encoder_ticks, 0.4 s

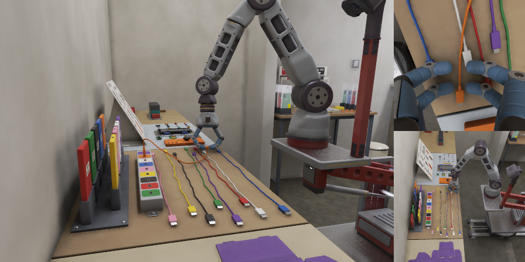R joints 13 26 129 25 27 -23, 721 -45 6, 4 19 -98, 97 -22 0, 18, tips 18 -17 131, 18 17 131, -18 17 131, -18 -17 131. Torso joints 336. Base. Camera 1008 977 310, -23 -95 -21, -97 23 0
2195,2347,3520,2338,2353,1787,18,18,-17,131,18,17,131,-18,17,131,-18,-17,131,336,0,0,2048

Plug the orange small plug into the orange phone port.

2195,2354,3521,2345,2346,1779,18,18,-17,131,18,17,131,-18,18,131,-18,-16,131,336,0,0,2048
